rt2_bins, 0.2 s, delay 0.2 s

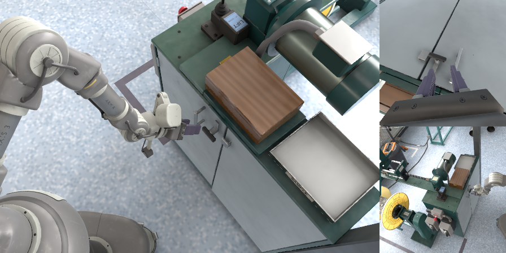R 420 -389 377, 35 -64 -68, 48 75 -45, 38. Camera 31 -438 1316, 38 5 -92, 12 -99 0

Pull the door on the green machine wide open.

0 135 126 125 153 120 114 151
